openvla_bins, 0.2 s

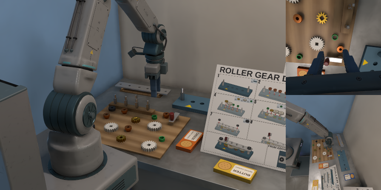R 48 -15 1451, 5 90 44, 29 -43 86, 40. Base. Camera 765, -5 -90 -44

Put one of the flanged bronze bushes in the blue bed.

146 149 144 130 152 140 93 128 128 128
